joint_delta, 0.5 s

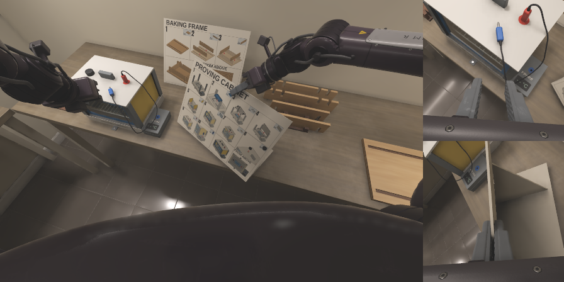R joints 110 56 -123 101 -30 27 -64, 550 -130 259, 19 67 -72, 57 -67 -48, 3. L joints 120 71 -113 124 -73 -20 -30, 516 312 304, 56 11 -82, 20 -98 0, 30. Torso joints 894. Base. Head -6 60. Camera 122 -7 688, 49 -5 -87, -10 -100 0

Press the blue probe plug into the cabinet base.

R487382480339491678377498 L501501500501499500500500 B500500500
